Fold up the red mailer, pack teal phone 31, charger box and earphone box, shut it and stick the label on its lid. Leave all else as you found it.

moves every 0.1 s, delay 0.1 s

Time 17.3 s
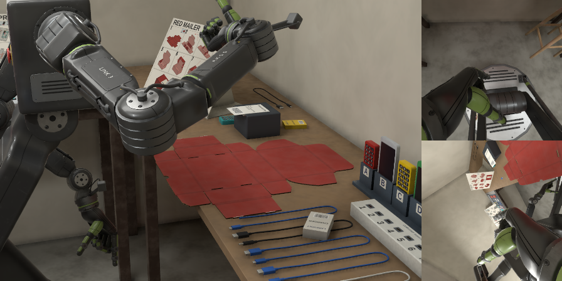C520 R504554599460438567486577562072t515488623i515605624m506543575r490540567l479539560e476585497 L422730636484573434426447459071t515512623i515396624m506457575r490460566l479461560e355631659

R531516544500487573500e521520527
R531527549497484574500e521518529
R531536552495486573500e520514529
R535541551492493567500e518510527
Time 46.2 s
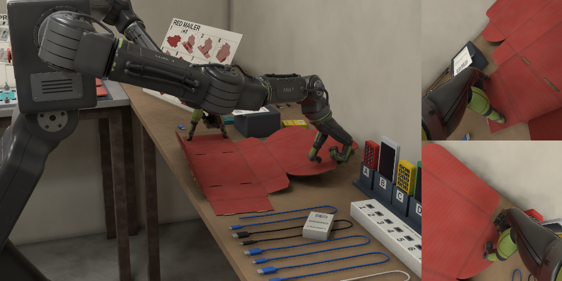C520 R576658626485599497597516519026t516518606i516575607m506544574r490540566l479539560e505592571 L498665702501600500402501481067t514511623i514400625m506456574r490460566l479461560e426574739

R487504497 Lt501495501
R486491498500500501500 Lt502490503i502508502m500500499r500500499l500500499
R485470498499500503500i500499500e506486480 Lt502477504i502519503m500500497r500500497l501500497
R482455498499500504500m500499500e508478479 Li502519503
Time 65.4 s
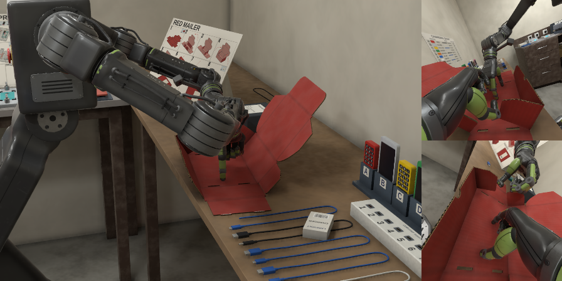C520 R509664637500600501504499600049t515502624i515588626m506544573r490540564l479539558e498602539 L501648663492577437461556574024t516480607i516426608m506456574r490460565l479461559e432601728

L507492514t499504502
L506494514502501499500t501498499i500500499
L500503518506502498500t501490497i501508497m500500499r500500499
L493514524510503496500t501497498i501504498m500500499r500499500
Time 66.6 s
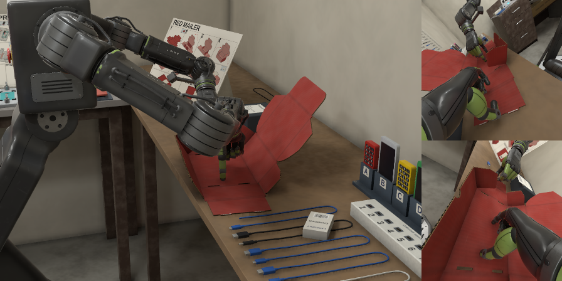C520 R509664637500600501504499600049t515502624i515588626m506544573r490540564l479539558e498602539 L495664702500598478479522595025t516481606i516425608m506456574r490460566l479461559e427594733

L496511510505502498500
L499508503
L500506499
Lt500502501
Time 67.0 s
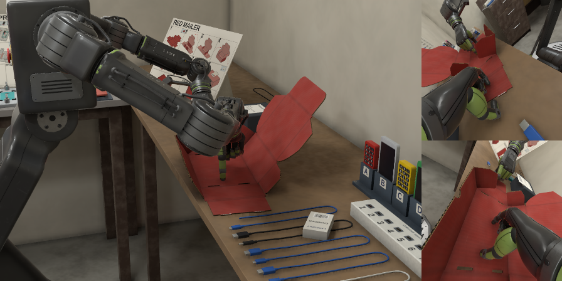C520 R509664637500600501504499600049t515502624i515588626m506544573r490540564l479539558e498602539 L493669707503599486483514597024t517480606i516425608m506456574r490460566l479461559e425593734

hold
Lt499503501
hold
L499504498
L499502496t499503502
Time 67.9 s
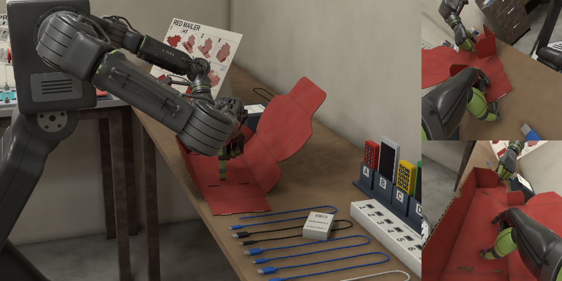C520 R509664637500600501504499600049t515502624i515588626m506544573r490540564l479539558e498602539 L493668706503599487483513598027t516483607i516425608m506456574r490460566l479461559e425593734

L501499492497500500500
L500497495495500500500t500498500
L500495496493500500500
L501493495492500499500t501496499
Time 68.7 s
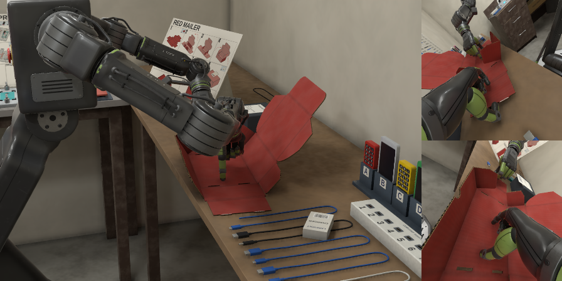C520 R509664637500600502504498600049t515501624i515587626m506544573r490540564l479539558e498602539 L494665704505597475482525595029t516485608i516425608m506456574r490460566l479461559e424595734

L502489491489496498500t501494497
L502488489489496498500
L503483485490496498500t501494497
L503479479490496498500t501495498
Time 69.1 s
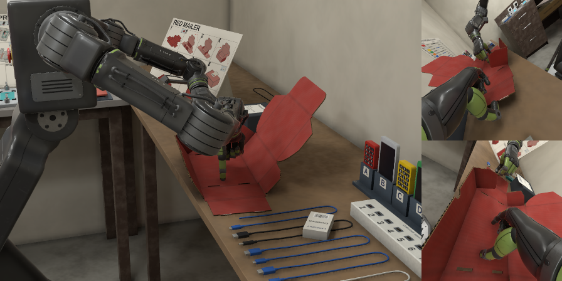C520 R509664637500600502504498600050t515501624i515587626m506544573r490540564l479539558e498602539 L494661704510592463477538589026t517482606i516425608m506456574r490460566l479461559e421596735

L505478472489496498500e493499502
L506481468489496497500t500500501i500501500e494500501
L506488466489496497500t500497501i501508498m500500499r500500499l500500499
L506494467490496498500t500492500i502513496m500500497r500500497l500500497
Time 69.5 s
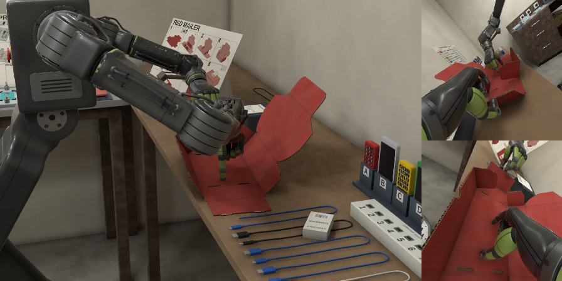C520 R509664637500600502504498600049t515501624i515588626m506544573r490540564l479539558e498602539 L496651696517586452473551582021t518477604i517425608m506456574r490460566l479461559e417594736

L506502468491498498500t501485497i503518493l501500497
L505507469491499497500t502483495i503516493m500500497r500500497
L504512473492500497500t499508503i498492504m500500502r500500502l500500502
L504513478493500498500t498516505r500500502l500500502
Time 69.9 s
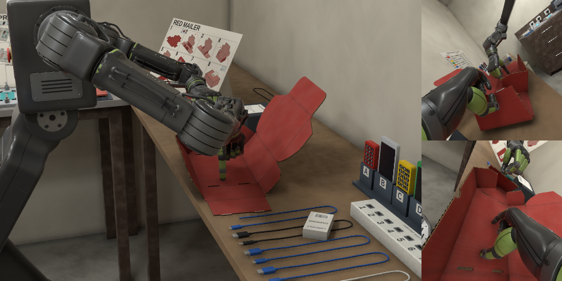C520 R509664637500600501504499600049t515502624i515588626m506544573r490540564l479539558e498602539 L498651682521579442473562574000t518463602i520444601m506456571r490460563l479461556e418599734

L503509487t498520506r500500502
L501503495t499513503m500500501r500500501l500500502
L500500499i500499500
L499498502t500506500i500497500
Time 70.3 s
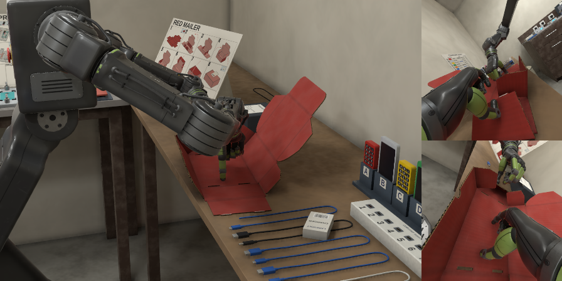C520 R509664637500600501504499600049t515502624i515588626m506544573r490540564l479539558e498602539 L500654676523574437474567570021t516479607i517430608m506456574r490460565l479461558e419604731

L498488511504500501500
L497476522507500502500t499504500i499495500
L496475530507500502500t500502499
L495480531504500502500t499503500i499495500
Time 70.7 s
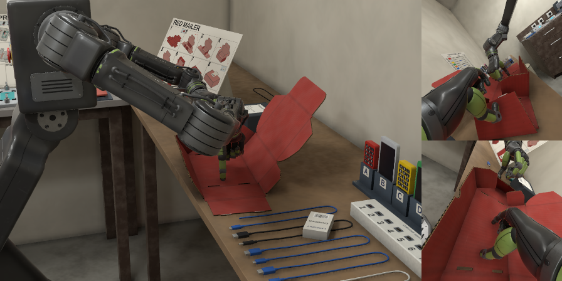C520 R509664637500600501504499600049t515502624i515588626m506544573r490540564l479539558e498602539 L499649681522578441473562573030t516487608i517427608m506457574r490460566l478461560e417599734

L497485524t500501499
L498488516499500500500t499501502i499496503
L498490512498500499500t499499502
L499491511498500499500t500499501
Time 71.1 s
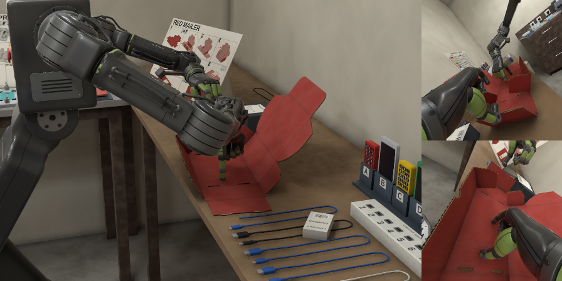C520 R509664637500600501504499600049t515502624i515588626m506544573r490540564l479539558e498602539 L497643691521580444472560575033t516488608i516422608m506457574r490460566l478461560e415593737

L499495506
L500498501
hold
hold
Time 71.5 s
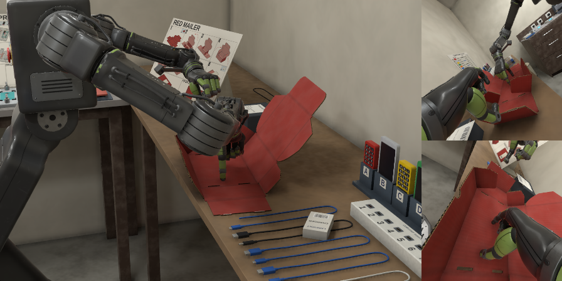C520 R509664637500600501504499600049t515501624i515588626m506544573r490540564l479539558e498602539 L496640695522579442473561574033t515487609i515420611m506457574r490460566l478461560e414593737

L500504501503501498500t500497500i500502500
L499509503507501497500t500491498i501508498m500500498r500499498l501500498
L498511504509501496500t501495497i501504497m500500501r500499500l501500500
L497510504509501496500m500500501r500500501
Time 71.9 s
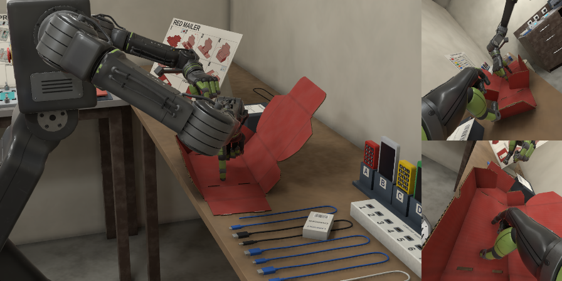C520 R509664637500600501504499600049t515501624i515588626m506544573r490540564l479539558e498602539 L496642696523581446475558577029t515483609i516423610m506457574r490460565l479461560e414593738

L497511505509501496500t501499499i500502499m500500501l500500501
L498511504509501496500t500497499i501507498m500500499r500500499l500500499
L498511504509501496500t500498500i500505500m500499500r499500500l500501500
L498511504508501496500t500497500i500505500m500500501
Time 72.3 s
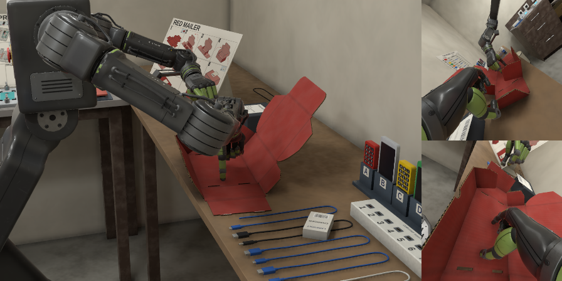C520 R509664637500600501504499600049t515501624i515588626m506544573r490540564l479539558e498602539 L495647698527586457479549585022t516480606i517428607m506457574r490460566l479461560e412592738

L499512502506501497500i500502501m500500501r500500501
L500514498505500498500t501496500i501504500
L501516495l500499500
L501515493t501496500
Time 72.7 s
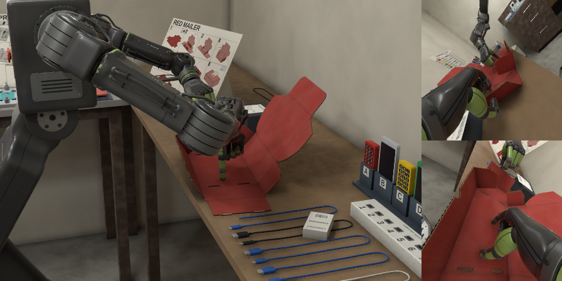C520 R509664637500600501504499600049t515501624i515588626m506544573r490540564l479539558e498602539 L495653700531588465482541589016t517476606i517433608m506456575r490460566l479462560e411592738

L501510495i500501500
Lt500498499i500503499m500500499r500500499l500500499
L500500499t500492497i501510496m500500497r500500497l500500498
Lt500499499i500502499m500500499r500500499l501500500
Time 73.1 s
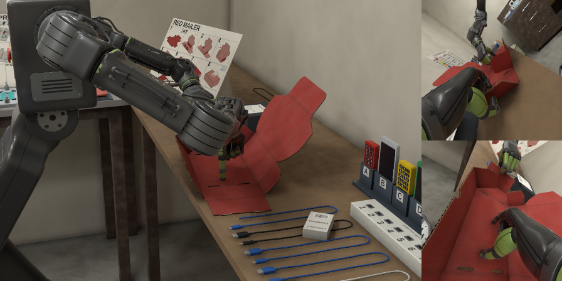C520 R509664637500600501504499600049t515501624i515588626m506544573r490540564l479539558e498602539 L495658698531589466482541589010t517472606i518436607m506456574r490460566l478461559e412594737

Lt501492498i501507498m500500498r500500499l501500499
Lt500499502i500502503m500500502r500500502l500500501
Lt500498502
Lt500504502i500503502r500500501
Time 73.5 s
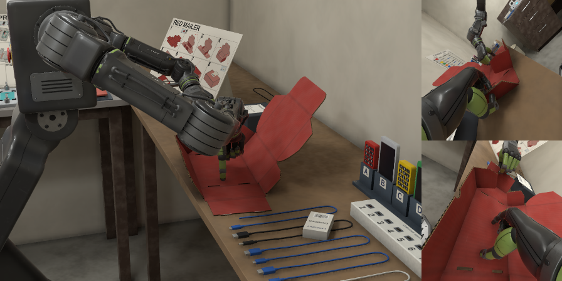C520 R509664637500600501504498600049t515501624i515588626m506544573r490540564l479539558e498602539 L495658698531589466482541589001t518466605i519443606m506457572r490460565l479461559e412594737

Li500505500
Li501505500
Lt500495498i501504497m500500499
Lt501484493i502511492m500500497r500500497l501500498
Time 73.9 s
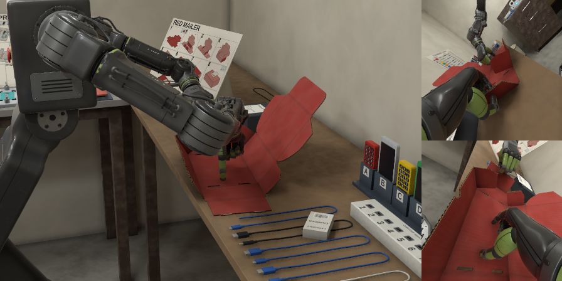C520 R509664637500600501504499600049t515501624i515588626m506544573r490540564l479539558e498602539 L495657698531589466482541589002t518469606i519447608m506457574r490460566l478461559e412594737

Lt500495500i500501500m500499500r499500500l501500500
Lt500498499i500501500m500500501
Lt501490494i501510494m500500499r500499499l500500499
Lt503481488i504517487m500500497r501500497l500500497
Lt503480487i504519485
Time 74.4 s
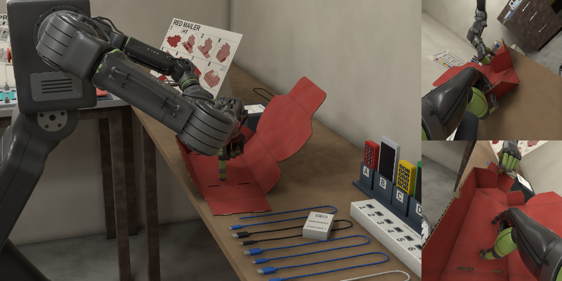C520 R509664637500600501504499600049t515501624i515588626m506544573r490540564l479539558e498602539 L495657698531589466482541589000t518464605i520449607m506456573r490460565l479461559e412594737

Lt503478486i504520484m500500497r500500497l501499498
Lm500500497r500500497l501499498
Lm500500497l501499498
Li505521483m500500497r500500497l500500498
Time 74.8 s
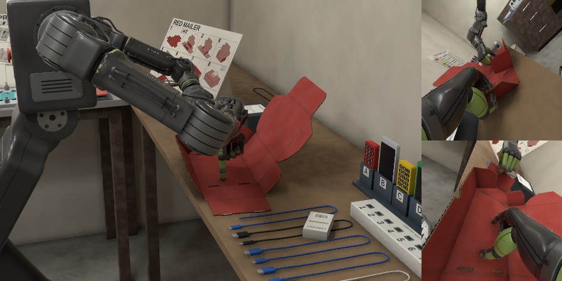C520 R509664637500600501504499600049t515502624i515588626m506544573r490540564l479539558e498602539 L495657698531589466482541589000t518463606i520449607m506456570r490460562l479460556e412594737

hold
Li505521482m500500497r500499497l500500498
L501500499502500500500
L502494495508500501500
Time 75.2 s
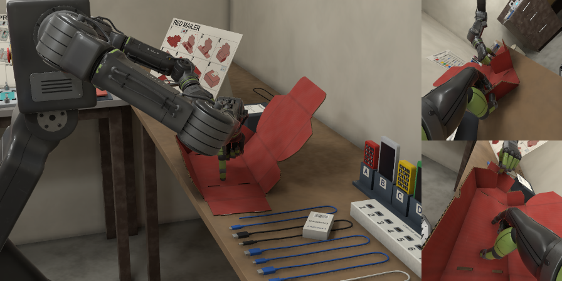C520 R509664637500600501504499600049t515502624i515588626m506544573r490540564l479539558e498602539 L495657698531589466482541589000t517463606i519450607m507456565r491459558l479460553e412594737

L503488491514500503500m500499498r499499499l500499499
L503484489517500503500
L503484488517500503500
L503484487517500503500r500498499l500499499
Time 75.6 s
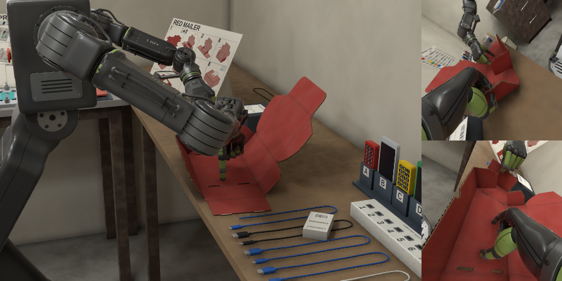C520 R509664637500600501504499600049t515502624i515588626m506544573r490540564l479539558e498602539 L495653695528595484481522596000t517463606i519450608m507455563r490458557l478459552e412588739

L504485486518500504500
L504486486518500504500
L504486485517500503500
L504488484517500503500
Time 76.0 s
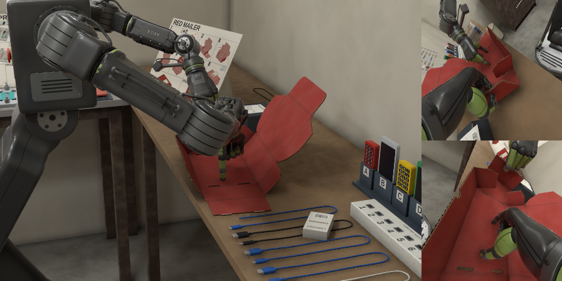C520 R509664637500600501504499600049t515502624i515588626m506544573r490540564l479539558e498602539 L496648690523597506481499598000t517463606i519450608m507455563r490457556l478458551e418581740

L504490484517500503500
L504491483517500503500e532488490
L504491482518500503500
L505492481518500504500
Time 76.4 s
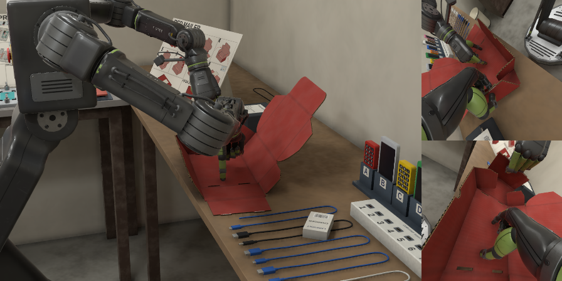C520 R509664637500600501504499600049t515502624i515588626m506544573r490540564l479539558e498602539 L497644684518593532482471594000t518463606i519450608m507455563r490457556l478458551e429577737

L505493480518500504500
L505495479518500503500
L505497478517500503500
L505498478517500504500
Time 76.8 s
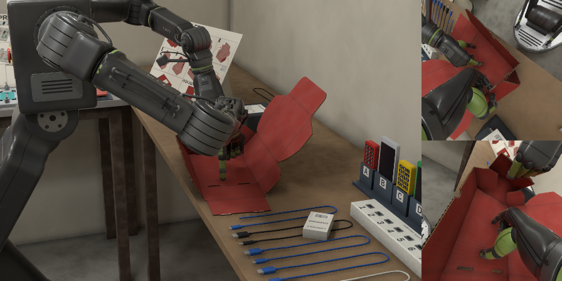C520 R509664637500600501504499600049t515502624i515588626m506544573r490540564l479539558e498602539 L499641676514582555484447583000t518463606i519450608m507455563r490457556l478458551e445574729

L504499479518500504500
L504501479518500504500
L504503480518500503500
L504504481518500503500
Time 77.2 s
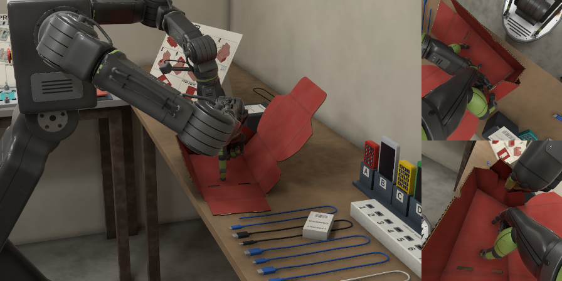C520 R509664637500600501505499600049t515502625i514588626m506544573r490540564l479539558e498602539 L500641668510566574487427567000t518463606i519450608m507455563r490457556l478458551e460573715

L504504482516500503500
L503502488510500503500
L501500497503500501500
L499497509493500499500
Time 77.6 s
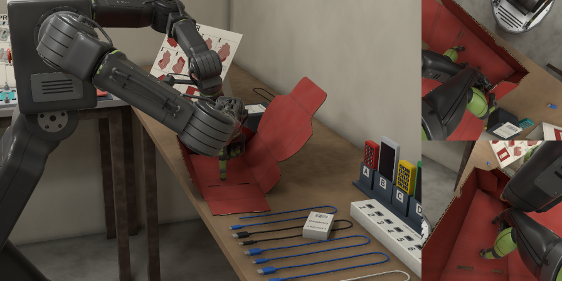C520 R509664637500600501505499600049t515502625i514589626m506544573r490540564l479539558e498602539 L501642663508552585490415552000t518463606i519450608m507455563r490457556l478458551e470574700

L497494518485500498500i505521480e479494537
Rl500500501 L496493523482500497500e470495546
L495495524481500497500e465499545
L495497523481500497500e462500542
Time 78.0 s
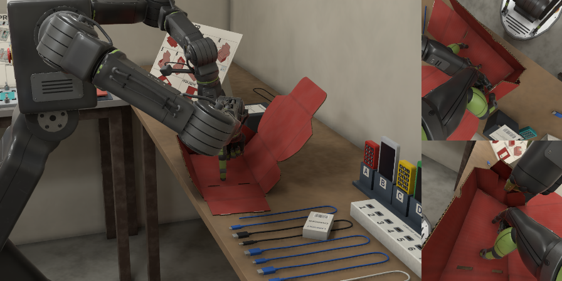C520 R509664637500600501505499600050t515502624i514590626m506544573r490540564l478539558e498602539 L500641670511568573486429569000t518463606i520450608m507455563r490457556l478458551e462572712

L495499522481500497500e460502538
L495501521481500497500
L495502521481500497500
L495503520482500498500
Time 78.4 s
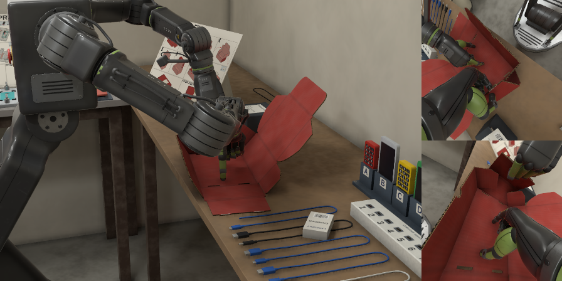C520 R509664637500600501505499600050t515502624i515590626m506544573r490540564l478539559e498602539 L499642678515585551483452586000t518463606i520450608m507455563r490457556l478458551e445573729

L496503518484500498500t502483490i504517486
L497501511490499498500t501494497i501506496
Lt500501500i500499500
Lt500503500i500497501
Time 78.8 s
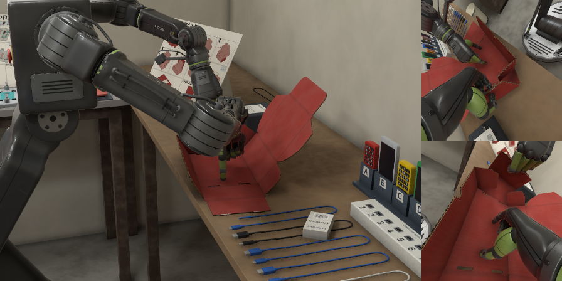C520 R509664637501600501504499600050t515502624i514590626m506544573r490540564l478539559e498602539 L498643684518592534481470593000t517464607i519450608m507455563r490457556l478458551e431576736

Lt500505500i500496500
hold
Lt501500500i499495500m500501503r500501502l500501501
Lt500496500m500501507r500504504l501503503
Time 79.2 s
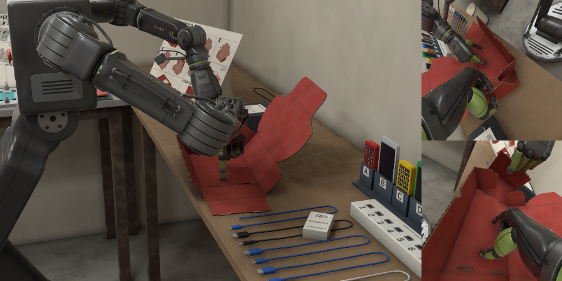C520 R509664637500600501504499600050t515502624i514590626m506544573r490540564l478539559e498602539 L498643684518592534481469593003t517468607i519446608m507455563r490457556l478458551e431576736

Lt500499500i499495500m500502507r500501505l500502504
Lm500500506r500501503l500500505
Lt500501500m500500502r500499504l500501504
Lm500500502l501501504
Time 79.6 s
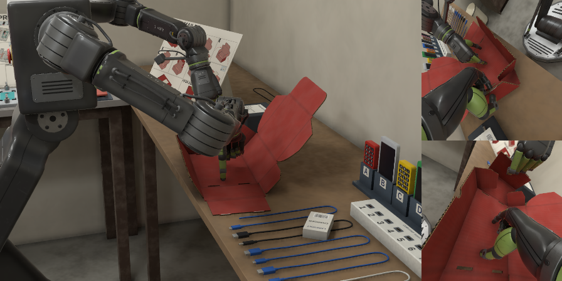C520 R509664637500600501504499600050t515502624i514590626m506544573r490540564l478539559e498602539 L498643684518592534481469593003t518467607i518440608m507457570r490459561l478460555e431576736

Lt500503500i500497500m500500502r500499503
Lr500500502
Lt500502500m500500502l500500501
Lr500501501
